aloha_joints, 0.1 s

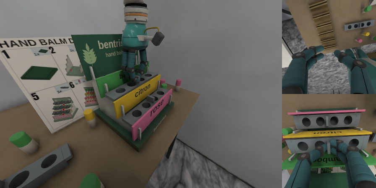R joints 92 62 -83 105 -86 76 130, 454 -181 163, 0 2 -100, -38 93 2, 2, tips 0 -10 145, 12 8 146, -12 8 146. L joints 102 119 -73 129 -64 96 -54, 270 399 342, 0 1 -100, 3 -100 -1, 26, tips 0 22 145, 12 -21 146, -12 -21 147. Torso joints 477. Base. Head -30 33. Camera 185 -44 291, 73 -42 -55, -50 -87 0
[1.775, 2.074, -1.281, 2.257, -1.118, 1.675, -0.938, 0.21, 0.000, 0.022, 0.145, 0.012, -0.021, 0.146, -0.012, -0.021, 0.147, 1.602, 1.081, -1.455, 1.837, -1.507, 1.333, 2.268, 0.01, 0.000, -0.010, 0.145, 0.012, 0.008, 0.146, -0.012, 0.008, 0.146, 0.477, 0.000, 0.000, 0.000, -0.522, 0.580]

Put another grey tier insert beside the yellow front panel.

[1.774, 2.075, -1.281, 2.257, -1.118, 1.674, -0.939, 0.21, 0.000, 0.022, 0.145, 0.012, -0.021, 0.146, -0.012, -0.022, 0.146, 1.588, 1.077, -1.457, 1.829, -1.513, 1.318, 2.262, 0.00, 0.000, 0.010, 0.134, 0.012, -0.007, 0.138, -0.012, -0.007, 0.138, 0.477, 0.000, 0.000, 0.000, -0.521, 0.580]
